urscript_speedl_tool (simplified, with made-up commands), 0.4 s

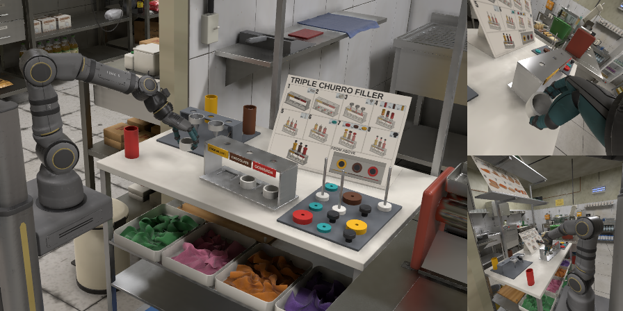R -117 773 1799, 16 95 27, 86 0 -51, 41, tips 12 12 104, 18 66 105, 3 65 105. Base. Camera 890, 1 41 91, 100 -3 0

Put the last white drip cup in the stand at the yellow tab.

speedl(in_tool([-0.062, 0.167, 0.087, -0.05, 0.01, 0.15]), a=5)
rq_move(172)
set_thumb([0.000, 0.000, 0.000])
set_index([0.000, 0.000, 0.000])
set_middle([0.000, 0.000, 0.000])
set_base([0.000, 0.000, 0.000])
